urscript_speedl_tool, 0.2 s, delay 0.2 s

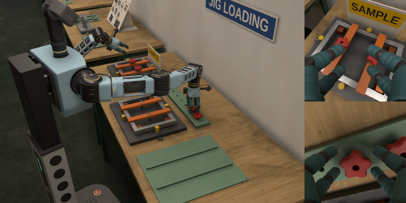R 177 928 1389, 0 100 0, 6 0 -100, 50, tips 19 -33 131, 19 33 131, -19 33 131, -19 -33 131. L -213 760 1817, 53 65 55, 72 0 -69, 31, tips 19 24 131, 19 -24 131, -19 -24 131, -19 27 131. Base. Camera 966, -2 54 84, 100 4 0

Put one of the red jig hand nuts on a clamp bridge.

speedl(in_tool([0.000, 0.000, 0.000, 0.00, 0.00, 0.00]), a=5) # right
rq_move(211) # right
set_thumb([0.000, 0.013, 0.001]) # right
set_index([0.000, -0.022, 0.001]) # right
set_middle([0.000, -0.022, 0.001]) # right
set_ring([0.000, 0.022, 0.001]) # right
speedl(in_tool([0.000, 0.000, 0.000, 0.00, 0.00, 0.00]), a=5) # left
rq_move(184) # left
set_thumb([0.000, 0.000, 0.000]) # left
set_index([0.000, 0.000, 0.000]) # left
set_middle([0.000, 0.000, 0.000]) # left
set_ring([0.000, 0.000, 0.000]) # left
set_base([0.000, 0.000, 0.00])
